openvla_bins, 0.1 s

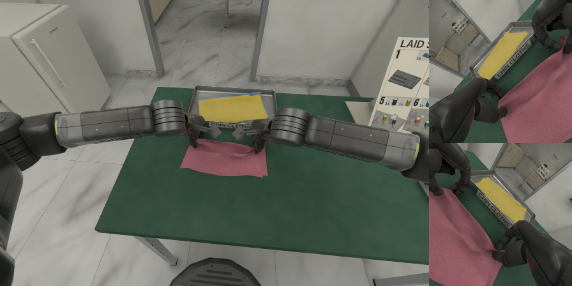R 133 12 627, 2 63 77, -11 -77 63, 8, tips 17 33 126, 19 45 116, 3 67 123, -10 40 66, -22 39 59. L -58 -3 641, -2 63 78, -30 74 -60, 23, tips 15 -36 125, 23 -77 125, 5 -73 125, -10 -40 65, -21 -39 59. Base. Head 6 49. Camera 516, 0 -62 -78

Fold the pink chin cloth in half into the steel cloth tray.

128 128 128 128 128 128 0 128 128 128 128 128 128 128 128 128 128 128 128 128 128 128 128 128 128 128 128 128 37 128 127 128 128 129 128 128 129 128 128 128 128 128 128 128 128 128 128 128 128
